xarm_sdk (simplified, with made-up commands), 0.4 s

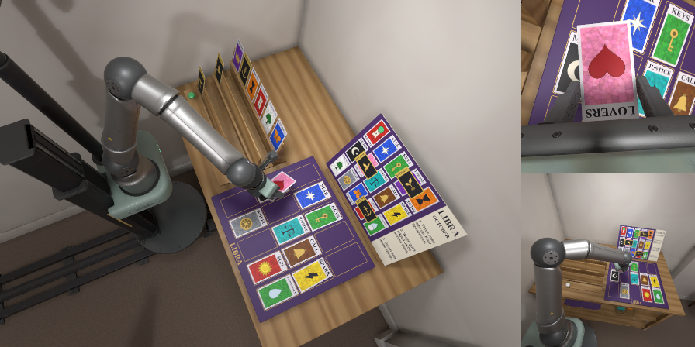R 470 -310 935, 42 -7 -91, 37 -90 24, 67. Camera 301 -595 1860, 16 35 -92, 91 -41 0
arm.set_servo_cartesian([470.4, -309.9, 935.2, 165.4, -20.5, 27.4])
arm.set_gripper_position(515)

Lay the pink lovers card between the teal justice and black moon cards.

arm.set_servo_cartesian([469.1, -342.2, 891.7, 174.3, -23.5, 9.8])
arm.set_gripper_position(502)
